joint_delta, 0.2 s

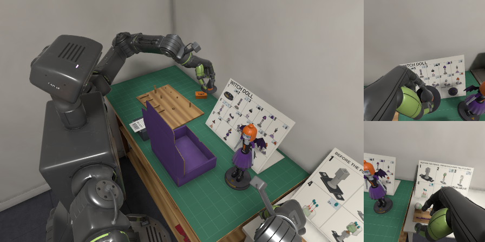R joints 51 83 -34 107 99 -62 31, 463 -342 344, 1 48 -88, 100 0 1, 17, tips 15 24 124, 16 69 126, 6 43 75, -10 40 66, -21 39 60. L joints 109 54 -83 116 72 -80 98, 508 168 417, 19 -41 -89, -90 -43 1, 13, tips 16 -27 124, 15 -66 125, 7 -45 63, -10 -43 56, -22 -42 51. Torso joints 459. Base. Camera 142 -552 954, 24 70 -68, 94 -33 -1

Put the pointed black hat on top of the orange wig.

R500501500500501501500499t500501500i500500500m500500500r500500500l500500500 L486413501454476506519487t501491498i501509498m500500500r500500500l500500500 B500500500
